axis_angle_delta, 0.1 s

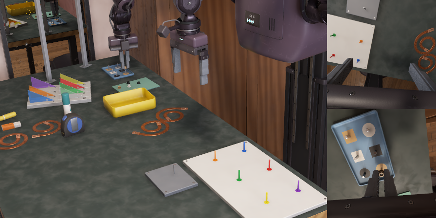R 198 -704 41, 1 0 -100, -94 34 -1, 9. L 374 -34 248, 0 0 -100, 0 -100 0, 110. Base. Camera 1212 1092 811, -50 -75 -43, -82 57 -6

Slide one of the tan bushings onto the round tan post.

right position: 0.0 0.0 -0.5; rotation: -0.94 0.31 -0.17 0.1; gripper: 0.0
left position: 0.0 0.0 0.0; rotation: -0.67 -0.74 0.00 0.1
